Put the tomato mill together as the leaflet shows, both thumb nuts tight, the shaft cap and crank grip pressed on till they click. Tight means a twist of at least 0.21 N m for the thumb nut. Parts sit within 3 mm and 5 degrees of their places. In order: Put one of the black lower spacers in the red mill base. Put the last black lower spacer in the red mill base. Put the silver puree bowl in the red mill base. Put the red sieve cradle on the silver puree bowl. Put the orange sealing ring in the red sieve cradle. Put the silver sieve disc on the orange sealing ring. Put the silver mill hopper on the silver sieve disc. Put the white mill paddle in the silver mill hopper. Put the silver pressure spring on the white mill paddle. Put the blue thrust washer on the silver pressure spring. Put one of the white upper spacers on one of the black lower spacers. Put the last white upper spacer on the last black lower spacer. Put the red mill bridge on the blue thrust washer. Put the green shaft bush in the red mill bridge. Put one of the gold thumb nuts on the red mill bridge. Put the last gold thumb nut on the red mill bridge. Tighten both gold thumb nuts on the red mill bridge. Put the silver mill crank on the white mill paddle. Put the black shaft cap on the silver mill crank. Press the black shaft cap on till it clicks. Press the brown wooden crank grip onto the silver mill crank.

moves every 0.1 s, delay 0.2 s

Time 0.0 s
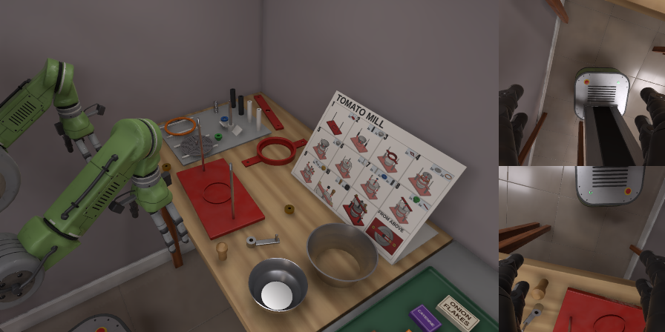C541 R445665391500600500427500568126t518426647i518574647m482574647r482426647e397630338 L380665455500600500573500432126t518574647i518426647m482426647r482574647e327630408

hold
R499497500 L500497499
R499491500e500492500 L499491499e500492500
R500484499e500484500 L499484500e500484500
R500477499e500478500 L500477500e501479500
R500475499e500477500 L500475499e500478500
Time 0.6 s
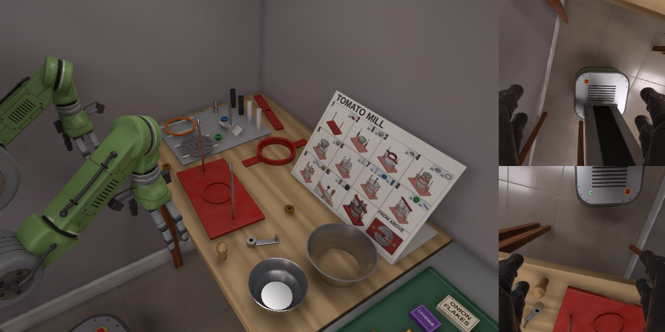C541 R445662391500600500427500568126t518426647i518574647m482574647r482426647e397628338 L380662455500600500573500432126t518574647i518426647m482426647r482574647e327628408

R499475500e500477500 L499475500e499478500
R499476500e500477500 L499476500e500478500
R499477500e500478500 L500476500e500478500
R500477499e500478500 L500477499e500478500
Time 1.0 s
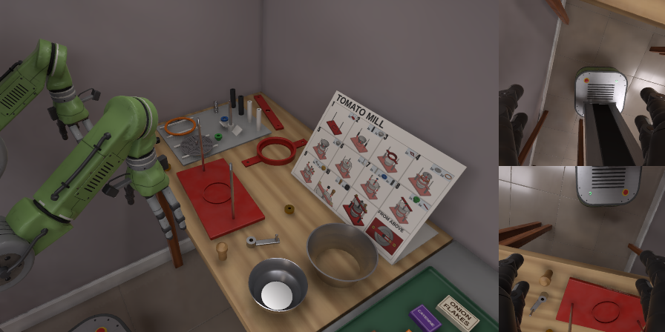C541 R445652391500600500427500568126t518426647i518574647m482574647r482426647e397618338 L380652455500600500573500432126t518574647i518426647m482426647r482574647e327619408

R500477499e500477500 L500478499e500478500
R500482500e500481500 L499482499e500480500
R499490500e500489500 L499490500e499487499
Le500495500
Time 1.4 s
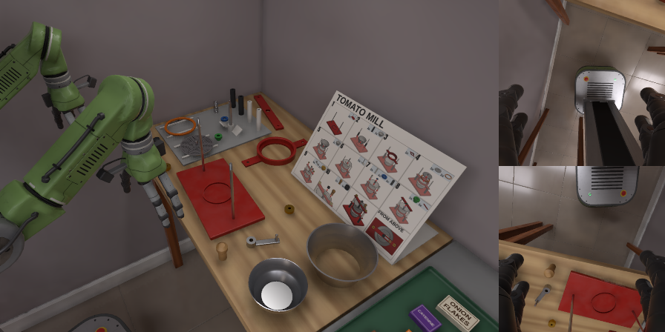C541 R445642391500600500427500568126t518426647i518574647m482574647r482426647e397608338 L380642455500600500573500432126t518574647i518426647m482426647r482574647e327609408

hold
R500500499
hold
Lt500499500i500501500m500501500r500499500
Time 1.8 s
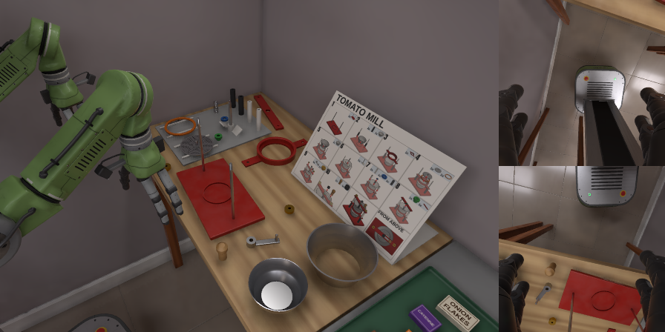C541 R445641391500600500427500568126t518426647i518574647m482574647r482426647e397606338 L380641455500600500573500432126t518574647i518426647m482426647r482574647e327606408

R505496506501500499500t500506500i500494500m500494500r500506500 L500499499500486500500t500494500i500506500m500506500r500494500
R513492515502500498500t500512500i500489500m500489500r500511500 L500498499500464500500t500488500i500512500m500512500r500488500
R522488525504500497500t500511500i500489500m500489500r500511500 L500498500500449500500t500489500i500511500m500511500r500489500
R528484531504500496500t500509499i500490499m500490499r500510499 L500500500500445500500t500491500i500511500m500511500r500489500
R531481533504500495500t500506500i500489500m500489500r500511500 L500501500500445500500t500494500i500511500m500511500r500489500
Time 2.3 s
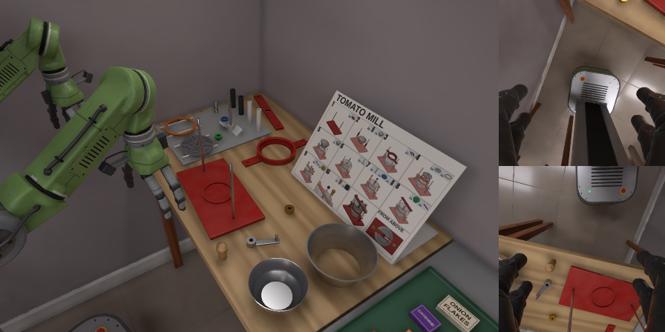C541 R448639394501600501427500568118t518433647i518567647m482567647r482433647e399606340 L380640455500600500587500451118t518567647i518433647m482433647r482567647e327606408

R531480534505500495500t500505500i500489500m500489500r500511500 L500500500500444500500t500495500i500511500m500511500r500489500
R533481531506500495500t500505500i500488500m500488500r500512500 L499500499500444500500t500495500i500511500m500511500r500489500
R538482525506500494500t500507500i500489500m500489500r500511500 L499500499500445500500t500493500i500511500m500511500r500489500
R542484513506500494500t500508500i500489500m500489500r500511500 L499500499500445500500t500492500i500511500m500511500r500489500
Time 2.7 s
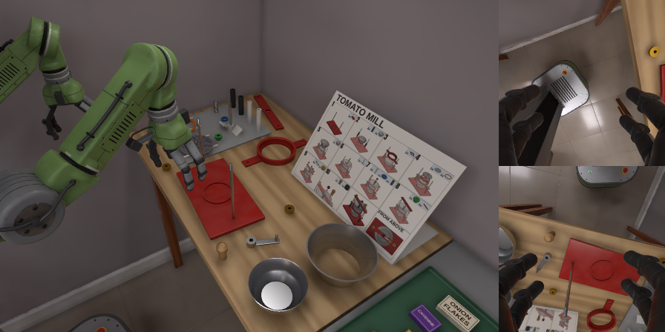C541 R460632408506600507427500568094t518443647i518554647m482554647r482446647e410604352 L381641455500600500595500531094t518557647i518447647m482447647r482553647e327606408

R545487499507500494500t500508500i500488500m500488500r500512500 L499499499500445500500t500492500i500511500m500511500r500488500
R546490488507500494500t500509500i500488500m500488500r500512500e517503501 L503500500500455500500t500491500i500512500m500512500r500488500
R544493481506500494500t500509500i500494500m500494500r500506500 L510502503499472499500t500491500i500506500m500506500r500494500
R538495480505500494500t500509500i500495500m500495500r500505500 L517505506499482497500t500492500i500505500m500505500r500495500
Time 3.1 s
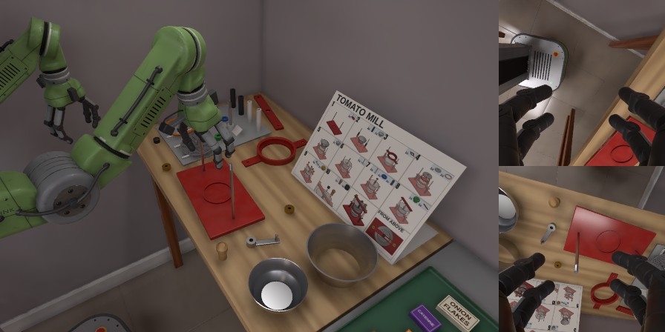C541 R478626415513598514427500568071t518452647i518540647m482540647r482460647e421605361 L380641456500600500543500590072t518548647i518460647m482460647r482540647e327606408

R531496483504500495500t500511500i500496500m500496500r500504500 L521506509500483496500t500489500i500504500m500504500r500496500
R519497489503500497500t500503500i500493499m500493499r500507499 L523507511500482496500t500496500i500507499m500507499r500493499
R507499495t500513497i500478494m500478494r500522494 L523506511500482495500t500487497i500522494m500522494r500478494e515511512
R500499498t500504500i500500499m500500499r500500499 L522506511501482495500t500496500i500501500m500501500r500500499
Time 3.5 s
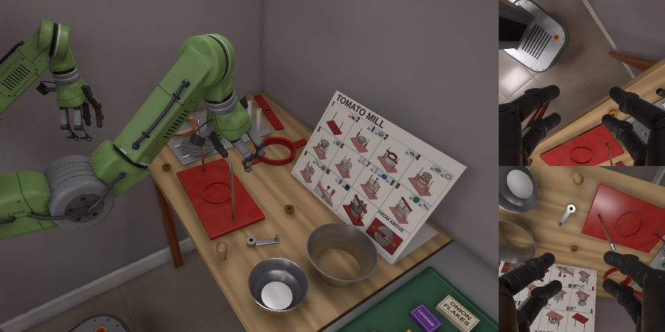C541 R495624408520596522427500568052t518464647i518532647m482532647r482468647e428606360 L387643458503600500509500600052t518536647i518468647m482468647r482532647e331610412

Rt500510498i500493498m500493498r500507498 L520506511501481495500i500494501m500494501r500506501e511508510
Rt500497501i500511503m500511503r500489503e500499500 L520505512501481495500e512506509
Rt500497501 L520506513502482495500t500501500i500495501
L520507515502482496500
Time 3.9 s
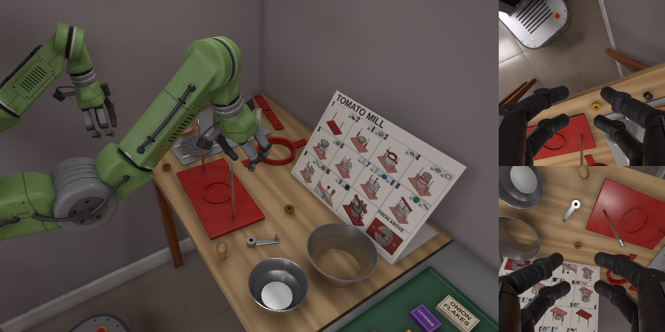C541 R497624407521595523427500568033t518473646i518523645m482523645r482477645e429607359 L397646463509600502481500598038t518529647i518475646m482475646r482525645e337614417

L520506516502481496500
Ri500501500m500501500r500499500 L519506517502481495500e511507508
L517506517503482495500
L515506518503482496500
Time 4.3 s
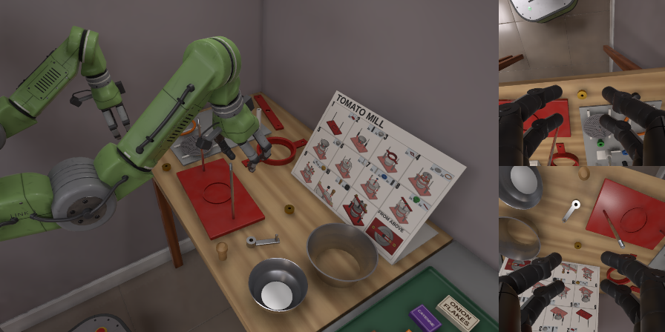C541 R497624406521595523427500568043t518470647i518530647m482530647r482470647e429606359 L407649470513599507455500589044t518530647i518470647m482470646r482530646e344619422

L514506519504481497500
L513506520504481497500
L512506521504482496500
L510507522504482496500
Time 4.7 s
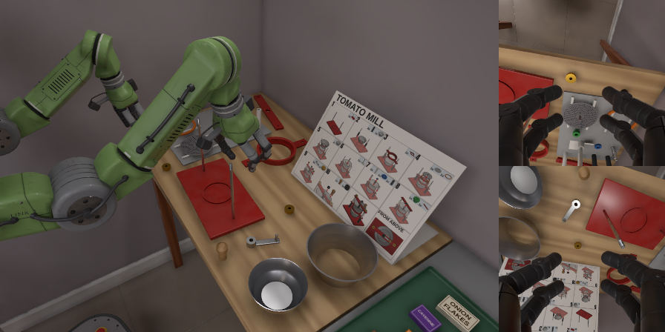C541 R497624406521595523427500568044t518470647i518530647m482530647r482470647e428606359 L414652478515598514432500573044t518530647i518470647m482470646r482530646e349621425

L509507523504481497500
L507506523504481498500
L505506524504482498500
L503506524505482498500
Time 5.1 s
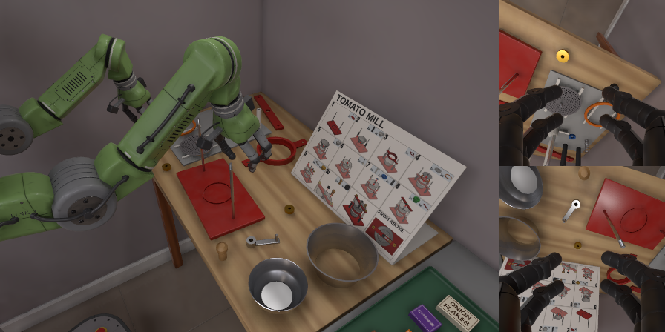C541 R497624407521595523427500568044t518470647i518530647m482530647r482470647e428606359 L419655488514596523414500552044t518530647i518470647m482470646r482530646e354623429

L502506525505481498500
L501506525505481499500
L500506525505482499500
L498507525504482499500
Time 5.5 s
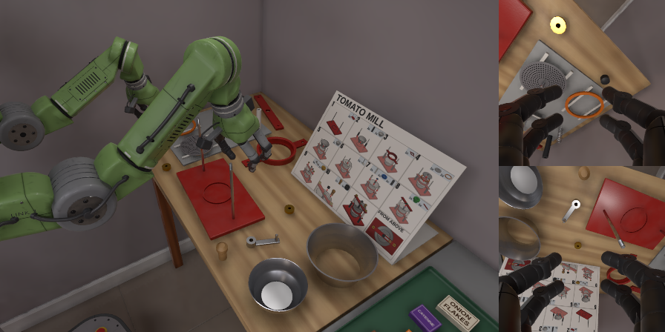C541 R497624407521595523427500568044t518470647i518530647m482530647r482470647e428606359 L421658499508594532404500526044t518530647i518470647m482470646r482530646e359623433

L497507525504481500500
L496506525505481500500
L495506525505482500500
L494506525505482500500
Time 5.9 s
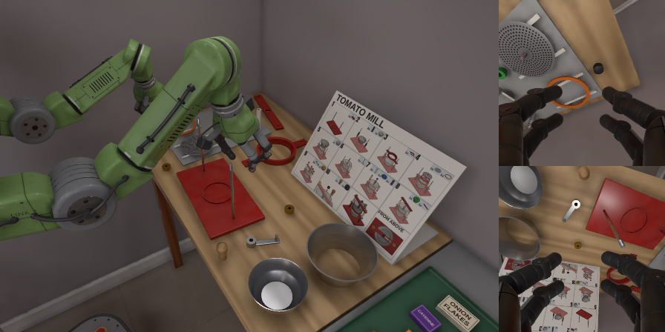C541 R497624407521595523427500568044t518470647i518530647m482530647r482470647e428606359 L421661510499592538400499499044t518530647i518470647m482470646r482530646e364621438

L493506524505482501500
L493506524504482501500
L492506524504482501500
L492505521504484501500
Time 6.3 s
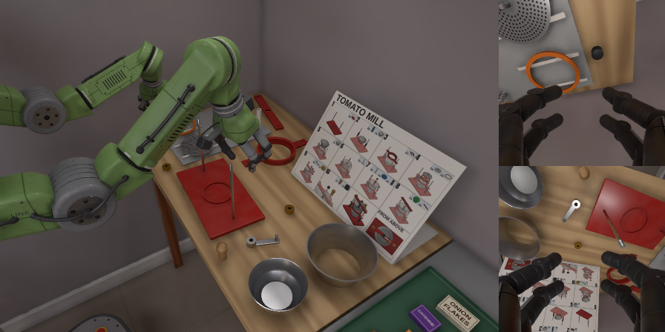C541 R497624407521595523427500568044t518470647i518530647m482530647r482470647e428606359 L419664521487590542404499471044t518530647i518470647m482470646r482530646e369618444

L494504516503487501500
L496501510502492500500
L497499503
hold
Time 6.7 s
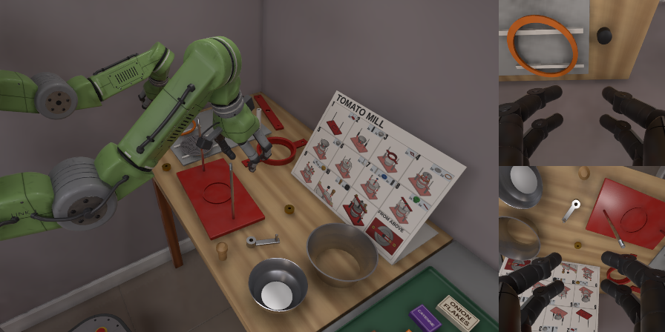C541 R497624407521595523427500568044t518470647i518530647m482530647r482470647e428606359 L416667531475587542414499449044t518530647i518470647m482470646r482530646e375612452

hold
hold
hold
hold
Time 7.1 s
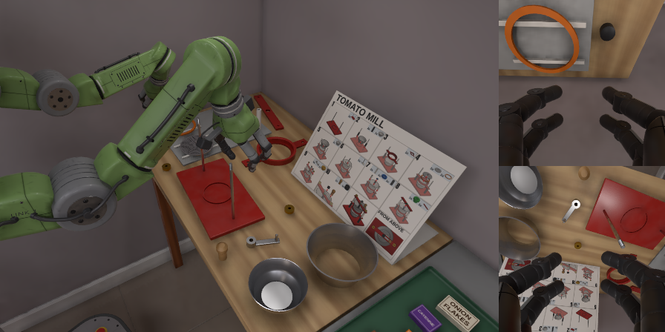C541 R497624406521595523427500568044t518470647i518530647m482530647r482470647e428606359 L415666532474587542415500447044t518530647i518470647m482470646r482530646e375611452

hold
hold
L498499499
R498499499 B502499500
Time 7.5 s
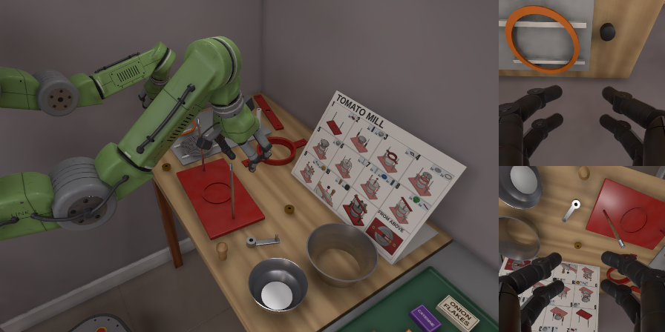C541 R497624407521595523427500568044t518470647i518530647m482530647r482470647e428606359 L416667532474587542415500447044t518530647i518470647m482470646r482530646e375611452

B507497500
B514495500
B522492500
B529489500
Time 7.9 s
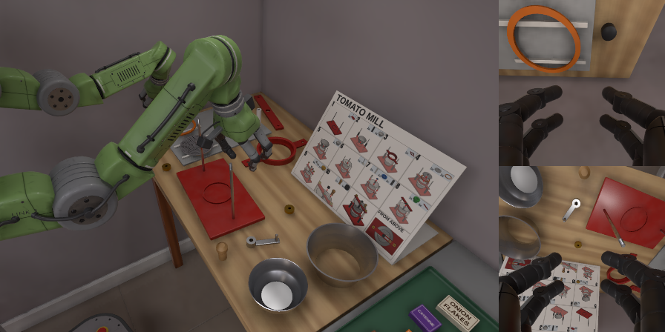C541 R498623407521595523427500568044t518470647i518530647m482530647r482470647e429606359 L417666532474587542415500447044t518530647i518470647m482470646r482530646e376611453

B535486500
B540485500
B545483501
B548482501
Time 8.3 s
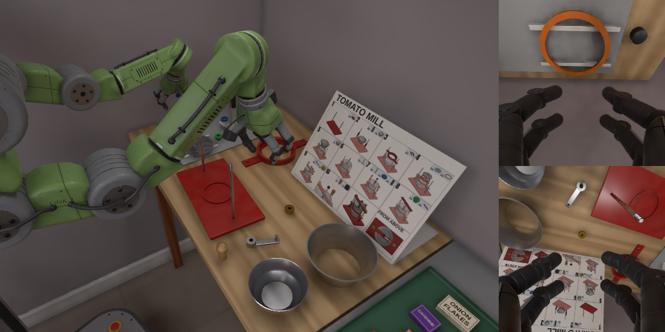C541 R511624414521595523427500568044t518470647i518530647m482530647r482470647e441606365 L430667539474587542415500447044t518530647i518470647m482470646r482530646e387611459

B550481500
B552481500
B553480500
B552481500
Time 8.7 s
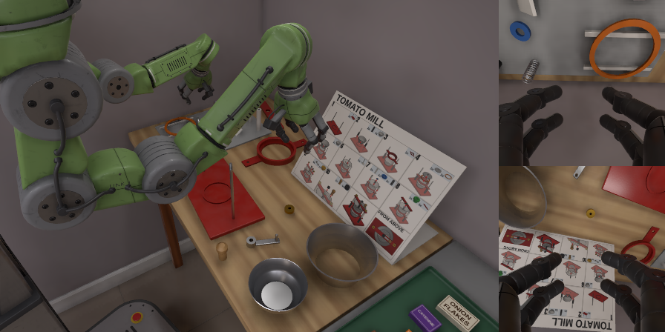C541 R531624423521595523427500568044t518470647i518530647m482530647r482470647e460606374 L449667548474587542415500447044t518530647i518470647m482470646r482530646e406611468

B549481500
B546483501
B542484501
B538486500
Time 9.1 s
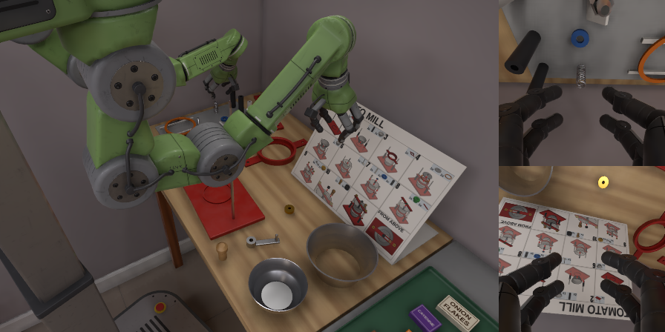C541 R552624434521595523427500568044t518470647i518530647m482530647r482470647e481606385 L470667559474587542415500447044t518530647i518470647m482470646r482530646e427611478

B532488500
B526490500
B519493500
R497498499 B512495500
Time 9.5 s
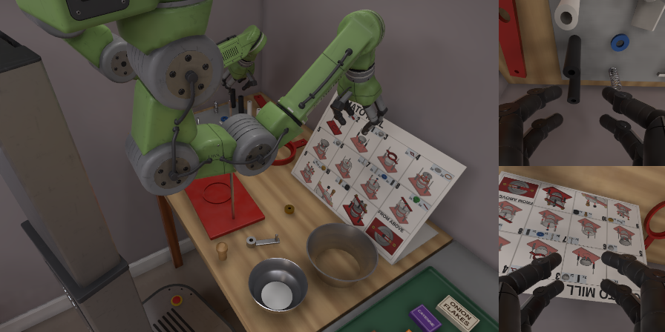C541 R567624442521595523426500568044t518470647i518530647m482530647r482470647e496606393 L485667566474587542415500447044t518530647i518470647m482470646r482530646e443611486

hold
hold
L497499497 B500500500
L499503488
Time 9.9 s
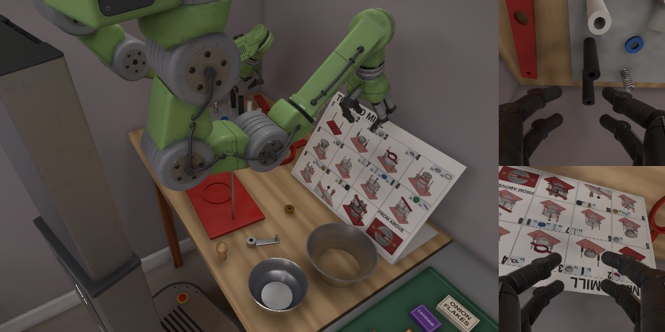C541 R571624444521595523426500568044t518470647i518530647m482530647r482470647e502606395 L489667568474587542415500447044t518530647i518470647m482470646r482530646e448611489

L502508479
L503509478
L502507482
L500503490
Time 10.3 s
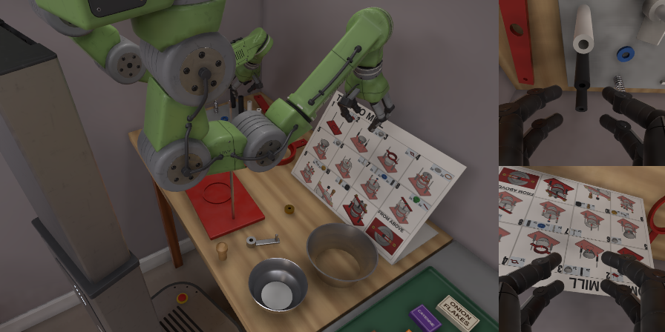C541 R570624443521595523426500568044t518470647i518530647m482530647r482470647e502606396 L489669562474587542415500447044t518530647i518470647m482470646r482530646e447614486

hold
L498499499
L498500499
L499502500
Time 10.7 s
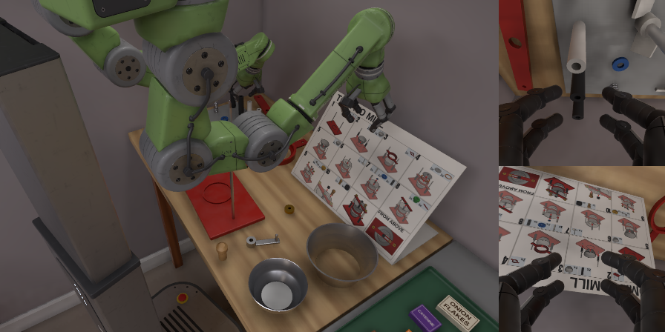C541 R571624443521595523426500568044t518470647i518530647m482530647r482470647e502606396 L490670559474587542415500447044t518530647i518470647m482470646r482530646e446616483

L502510502501500500500
L504517503
L502520502
L500518500500500500500
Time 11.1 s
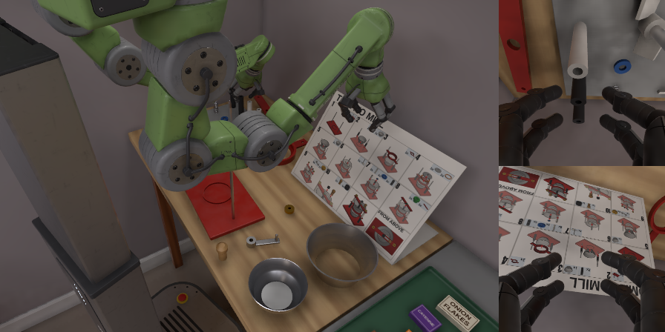C541 R571624443521595523426500568044t518470647i518530647m482530647r482470647e502606396 L490673560474587543415500447044t518530647i518470647m482470646r482530646e447616483

L498513499
L499507499
L498504499
hold
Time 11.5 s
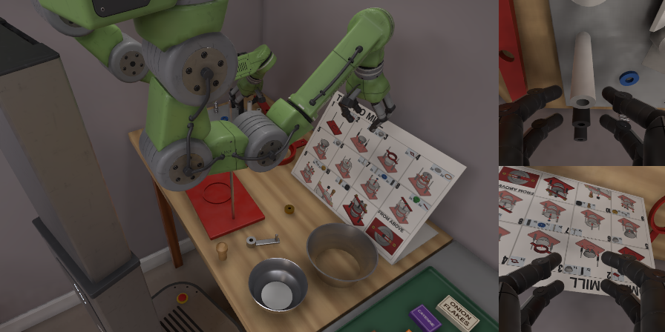C541 R571624444521595523426500568044t518470647i518530647m482530647r482470647e502606396 L491680560473586542415500447044t518530647i518470647m482470646r482530646e448616484

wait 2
L499498500t500494500i500506500m500505500r500495500
Lt500489500i500512500m500511500r500489500
Lt500488500i500513500m500512500r500488500
L499500499t500489500i500512500m500512500r500488500
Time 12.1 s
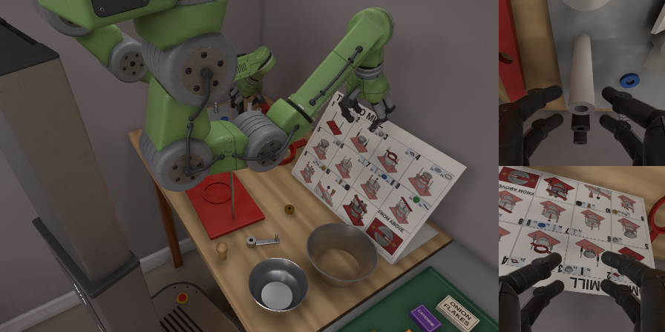C541 R571624443521595523426500568044t518470647i518530647m482530647r482470647e502606396 L491681560473586543415500447042t518529647i518471647m482471646r482529646e448616484

Lt500497499i500504498m500503499r500497499
Lt500494498i500510497m500509497r500491497
Lt500491496i500513494m500514494r500486494
Lt500490496i500514494m500516494r500484494
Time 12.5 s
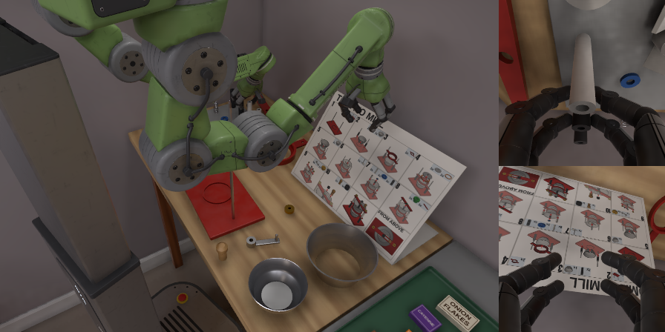C541 R571624443521595523426500568044t518470647i518530647m482530647r482470647e502606396 L491681560473586543415500447014t518515646i518485647m482482647r482517647e448616484

Li500509496
Lt500497499
Li500504499
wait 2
Li500504498
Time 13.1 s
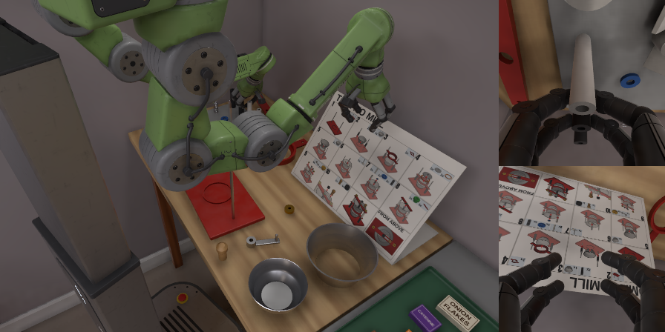C541 R571624443521595523426500568044t518470647i518530647m482530647r482470647e502606396 L491681560473586543415500447000t518508644i518495642m482484645r482515645e448616484

hold
L498498499
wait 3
L499484499
L499468497500501500500
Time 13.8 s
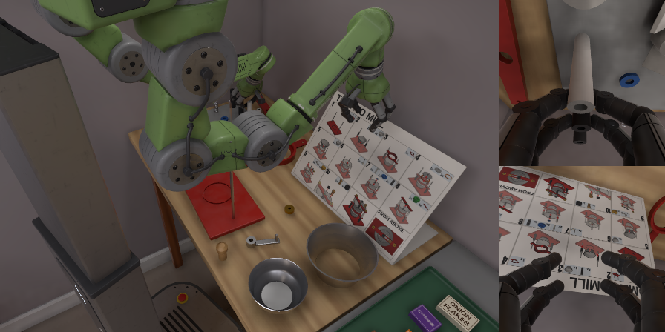C541 R571624443521595523426500568044t518470647i518530647m482530647r482470647e502606396 L491681560473586543415500447000t518508644i518495642m482484645r482515645e448616484

L498458489500504500500
L497455479500509500500
L497457470500512500500
L497463464500515501500
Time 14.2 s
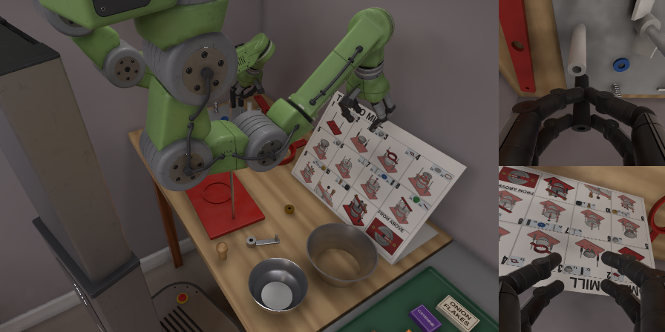C541 R571624444521595523426500568044t518470647i518530647m482530647r482470647e502606396 L491668557476587544413501451000t518508644i518495642m482484645r482515645e446617482

L496474460500517501500
L496483457500518501500
L497488456499518501500
L497489457499518501500
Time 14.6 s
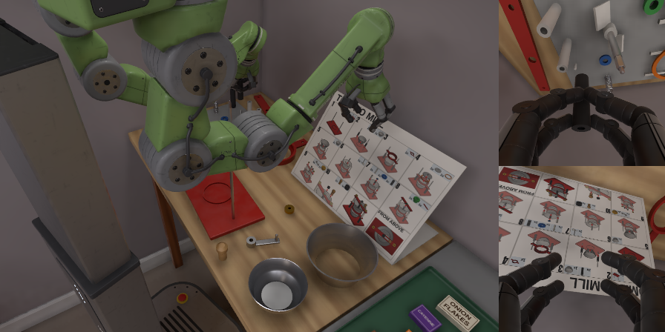C541 R571624443521595523426500568044t518470647i518530647m482530647r482470647e502606396 L490654542487586549404501472000t518508644i518495642m482484645r482515645e438622471

L496489457500519501500
L496489456500519501500
L496488456500519501500
L496488456499519501500
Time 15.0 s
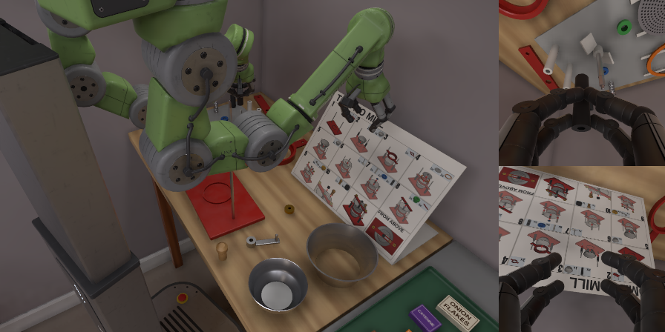C541 R571624443521595523426500568044t518470647i518530647m482530647r482470647e502606396 L489649524500586551400501499000t518508644i518495642m482484645r482515645e428626460

L496489456499519500500
L496489456500519500500
L496489457500519500500
L496488457499519501500
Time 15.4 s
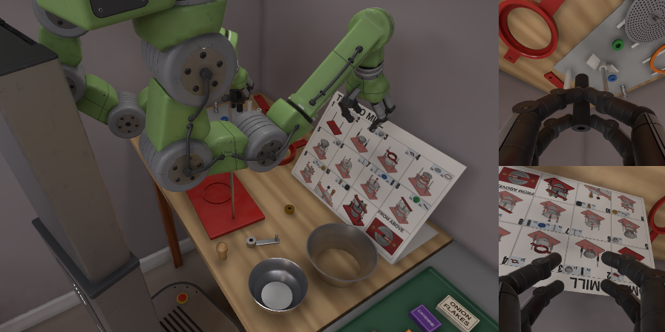C541 R571624443521595523426500568044t518470647i518530647m482530647r482470647e502606396 L488644505514586549404500527000t518508644i518495642m482484645r482515645e417627452

L496488457499519501500
L497489456499519500500e481495494
Re500500500 L497489456500519500500e480494496
L496488456500520500500
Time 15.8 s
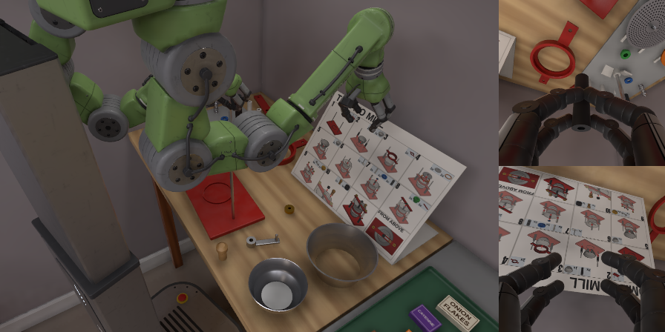C541 R571624443521595523426500568044t518470647i518530647m482530647r482470647e502606396 L487639487526586543415500552000t518508644i518495642m482484645r482515645e408627448

L496488457499520500500
L496489457499520500500
L497489457500519500500
L497488456500519500500
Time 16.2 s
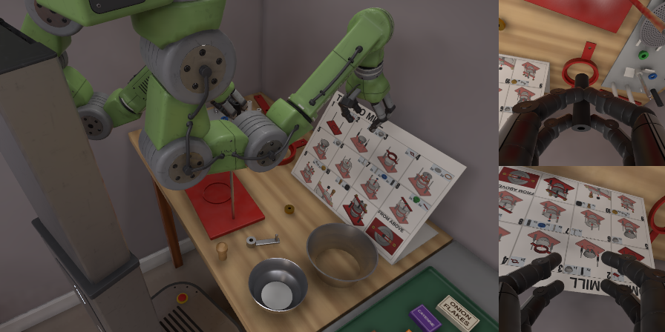C541 R571624443521595523426500568044t518470647i518530647m482530647r482470647e502606396 L487634469538586534433500574000t518508644i518495642m482484645r482515645e400625447

L497488457499519500500
L496488457499520501500
L496489456499520500500
L496490456499520500500
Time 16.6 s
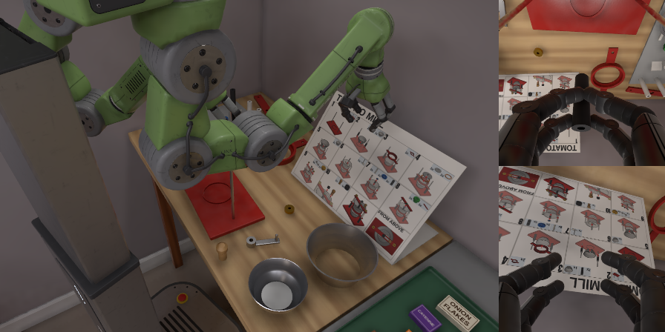C541 R571624443521595523426500568044t518470647i518530647m482530647r482470647e502606396 L486629450546586523455500589000t518508644i518495642m482484645r482515645e398623448

L497490458499519500500
L497490460500518500500
L497492465500516500500
L498494473499513500500
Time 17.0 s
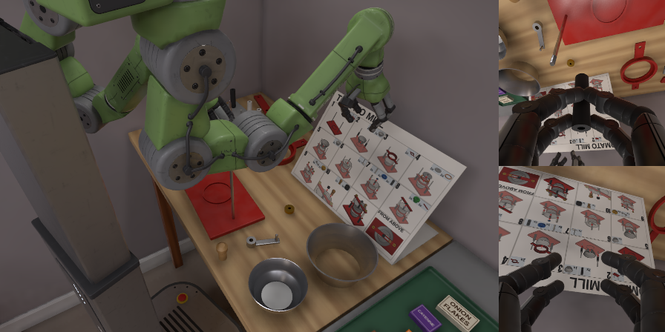C541 R571624443521595523426500568044t518470647i518530647m482530647r482470647e502606396 L485625432550586510481500598000t518508644i518495642m482484645r482515645e399621449

L498500485
L498504494
L498503498500501500500
hold
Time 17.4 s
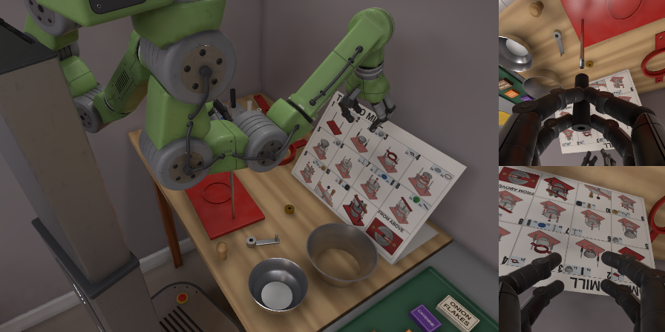C541 R571624443521595523426500568044t518470647i518530647m482530647r482470647e502606396 L485624423551586502495500600000t518508644i518495642m482484645r482515645e401620448

hold
L499500500
hold
L497500500
L495501500500500501500
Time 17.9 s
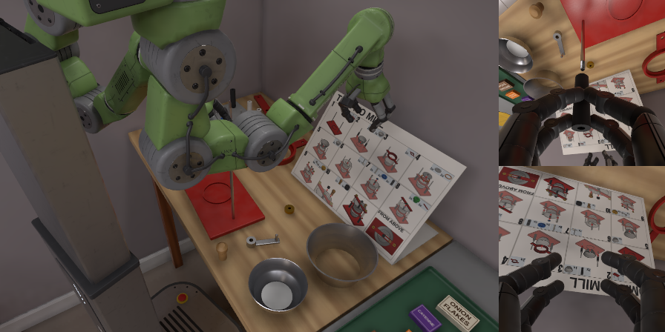C541 R571624443521595523426500568044t518470647i518530647m482530647r482470647e502606396 L485625423551586502496500600000t518508644i518495642m482484645r482515645e401621448

L495503500500501501500
L496504500500501501500
L497504500
L497504499
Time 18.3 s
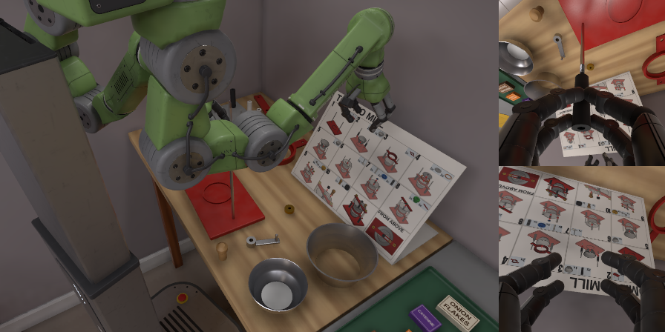C541 R571624443521595523426500568044t518470647i518530647m482530647r482470647e502606396 L484626423550587501497500600000t518508644i518495642m482485645r482515645e400621449

L498503499
L499503499
L499503500
L498504500
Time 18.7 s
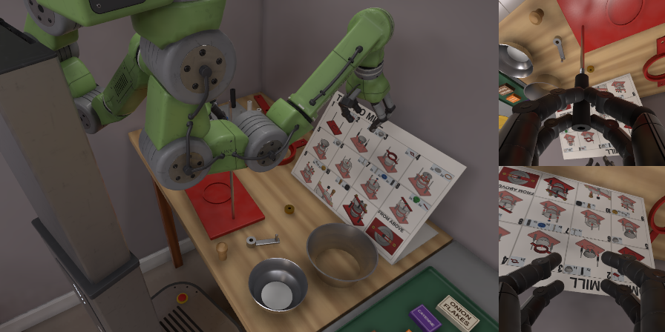C541 R571624443521595523426500568044t518470647i518530647m482530647r482470647e502606396 L483627423549587501497500600000t518508644i518495642m482485645r482515645e399622449

L498503499
L499503499
hold
hold
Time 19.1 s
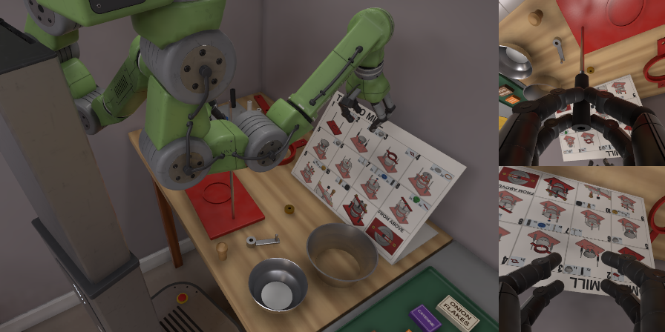C541 R571624443521595523426500568044t518470647i518530647m482530647r482470647e502606396 L483629423549587501497500600000t518508644i518495642m482485645r482515645e399622449

L499499499500500500500
hold
hold
L498513500
L498527500e489511506
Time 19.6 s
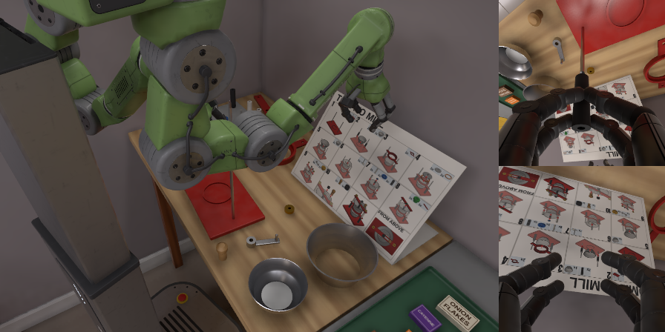C541 R571624443521595523426500568044t518470647i518530647m482530647r482470647e502606396 L483629423549587501497500600000t518508644i518495642m482485645r482515645e399623449

L498534500e485510507
L498535500
L499535499
L499535499
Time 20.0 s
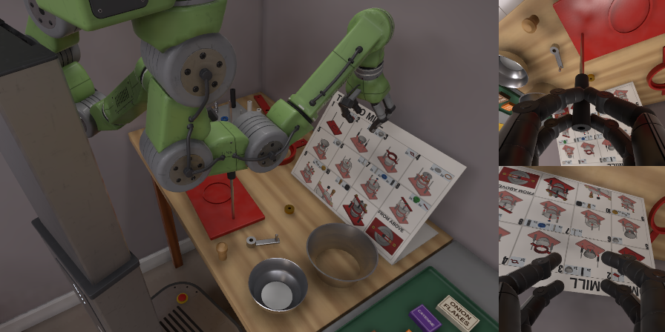C541 R571624443521595523426500568044t518470647i518530647m482530647r482470647e502607396 L483641423549587502497500600000t518508644i518495642m482485645r482515645e395626451

L498536499
L498535500
L498535500
L498535500
